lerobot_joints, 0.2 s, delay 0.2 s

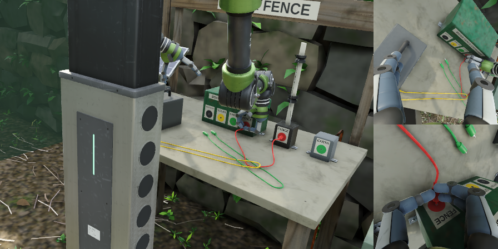R joints -8 15 77 -9 -89 -80, 575 -97 39, 9 53 -85, -1 85 53, 1, tips 0 -10 127, 12 5 128, -12 11 131. L joints 7 -18 136 50 -75 104, 456 156 232, 52 -13 -84, 31 -89 33, 126, tips 0 75 145, 12 -74 147, -12 -74 147. Torso joints 717. Base. Camera -754 -597 552, 81 47 -35, 53 -84 9
{"right_j1.pos": -7.9, "right_j2.pos": 15.3, "right_j3.pos": 77.3, "right_j4.pos": -8.7, "right_j5.pos": -89.4, "right_j6.pos": -79.9, "right_grip.pos": 0, "right_thumb_x.pos": 0.0, "right_thumb_y.pos": -9.6, "right_thumb_z.pos": 126.9, "right_index_x.pos": 11.5, "right_index_y.pos": 5.0, "right_index_z.pos": 128.2, "right_middle_x.pos": -11.5, "right_middle_y.pos": 11.0, "right_middle_z.pos": 131.2, "left_j1.pos": 6.8, "left_j2.pos": -18.2, "left_j3.pos": 136.0, "left_j4.pos": 50.0, "left_j5.pos": -75.4, "left_j6.pos": 103.5, "left_grip.pos": 100, "left_thumb_x.pos": 0.0, "left_thumb_y.pos": 75.2, "left_thumb_z.pos": 145.4, "left_index_x.pos": 11.5, "left_index_y.pos": -74.1, "left_index_z.pos": 146.5, "left_middle_x.pos": -11.5, "left_middle_y.pos": -74.1, "left_middle_z.pos": 146.5, "t1.pos": 716.8, "forward.pos": 0.0, "left.pos": 0.0, "turn_left.pos": 0.0}

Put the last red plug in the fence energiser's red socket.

{"right_j1.pos": -7.8, "right_j2.pos": 16.1, "right_j3.pos": 76.4, "right_j4.pos": -8.7, "right_j5.pos": -89.1, "right_j6.pos": -79.9, "right_grip.pos": 0, "right_thumb_x.pos": 0.0, "right_thumb_y.pos": -1.4, "right_thumb_z.pos": 122.0, "right_index_x.pos": 11.5, "right_index_y.pos": 2.7, "right_index_z.pos": 126.7, "right_middle_x.pos": -11.5, "right_middle_y.pos": -2.1, "right_middle_z.pos": 124.1, "left_j1.pos": 6.8, "left_j2.pos": -18.1, "left_j3.pos": 135.9, "left_j4.pos": 50.0, "left_j5.pos": -75.4, "left_j6.pos": 103.6, "left_grip.pos": 100, "left_thumb_x.pos": 0.0, "left_thumb_y.pos": 75.2, "left_thumb_z.pos": 145.4, "left_index_x.pos": 11.5, "left_index_y.pos": -74.1, "left_index_z.pos": 146.5, "left_middle_x.pos": -11.5, "left_middle_y.pos": -74.1, "left_middle_z.pos": 146.5, "t1.pos": 716.8, "forward.pos": 0.2, "left.pos": 0.0, "turn_left.pos": 0.0}
